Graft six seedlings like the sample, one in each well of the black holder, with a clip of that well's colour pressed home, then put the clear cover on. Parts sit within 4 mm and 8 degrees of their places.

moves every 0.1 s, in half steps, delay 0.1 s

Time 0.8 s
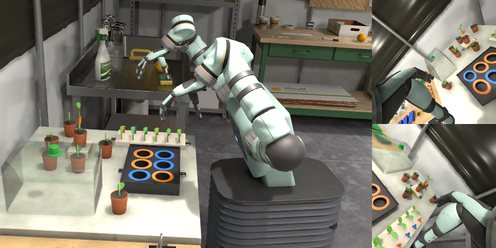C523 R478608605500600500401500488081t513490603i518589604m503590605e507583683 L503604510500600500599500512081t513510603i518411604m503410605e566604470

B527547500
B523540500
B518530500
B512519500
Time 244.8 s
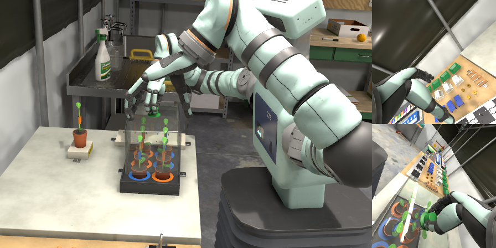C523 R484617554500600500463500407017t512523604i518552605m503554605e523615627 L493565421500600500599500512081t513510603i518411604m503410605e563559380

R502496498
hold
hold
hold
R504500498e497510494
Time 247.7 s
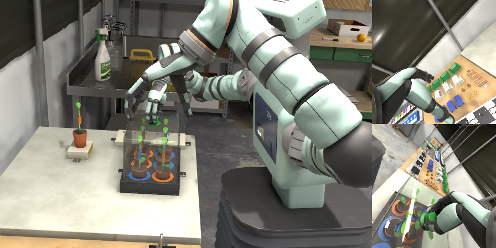C523 R485624554497600500460499408017t512523604i517552605m503554605e525622626 L493565421500600500599500512081t513510603i518411604m503410605e563559380

Rt501513497i500492498m501495498
Rt500501500i500499500m500499500
Rt500499500i500501500m500501500
Rt500499500i500502500m500502500
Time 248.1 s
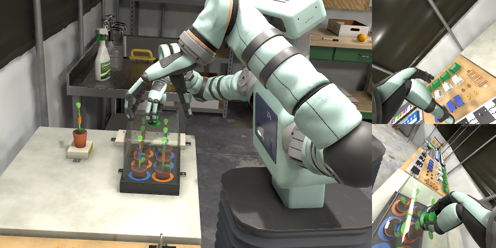C523 R485624553497600500460499408020t512521605i517553606m503555606e525621626 L493565421500600500599500512081t513510603i518411604m503410605e563559380

Rt500499499i500502499
Rt500498500i500503500m500503500
Rt500493500i500509500m500508500
Rt500491500i500512500m500510500
Rt500493500
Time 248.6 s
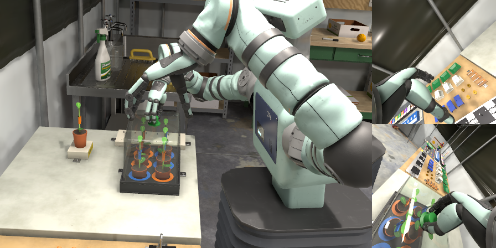C523 R485623553497600500460499408025t512519605i517556605m503558606e525621626 L493565421500600500599500512081t513510603i518411604m503410605e563559380

hold
hold
Rt501500500
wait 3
R502472500t500495500i500505500m501505500
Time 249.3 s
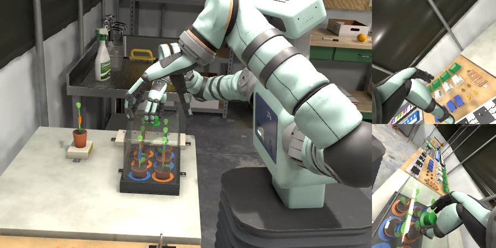C523 R485623553497600500460499408042t513512605i518567605m503567606e525621626 L493565421500600500599500512081t513510603i518411604m503410605e563559380

R506444505t500491500i500509500m501509500e481456506
R522432518e498448518
R543432532e523444530
R560440542e547454537
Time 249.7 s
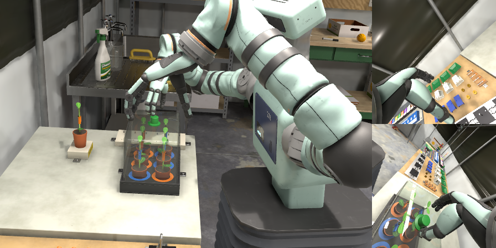C523 R487614555497600500460499408056t513505605i518574605m504574606e524613628 L493565421500600500599500512081t513510603i518411604m503410605e563559380

R568452547e555472534
R554466540500498498500e546482525
R535478528
R517488514
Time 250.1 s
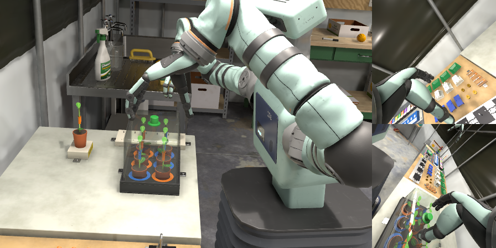C523 R499604564497600500460499408060t513503605i518576605m504576606e534606635 L493565421500600500599500512081t513510603i518411604m503410605e563559380

hold
hold
hold
hold
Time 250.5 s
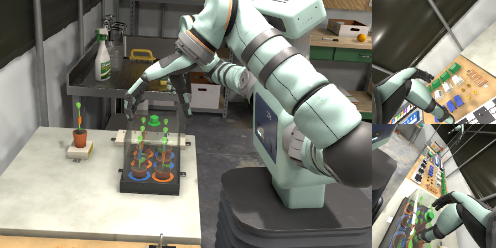C523 R501602566498600500461499408060t513503605i518576605m504576606e537605636 L493565421500600500599500512081t513510603i518411604m503410605e563559380

hold
hold
hold
hold
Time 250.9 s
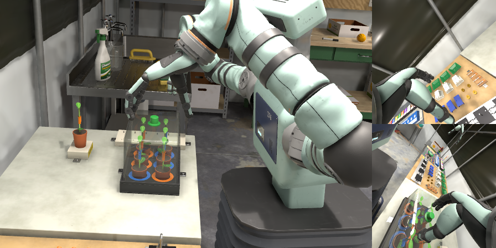C523 R501602566498600500461499408060t513503605i518576605m504576606e537605636 L493565421500600500599500512081t513510603i518411604m503410605e563559380

hold
hold
hold
hold
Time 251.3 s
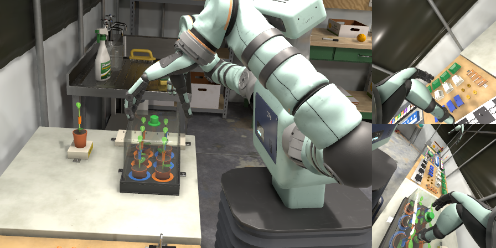C523 R501602566498600500461499408060t513503605i518576605m504576606e537605636 L493565421500600500599500512081t513510603i518411604m503410605e563559380

hold
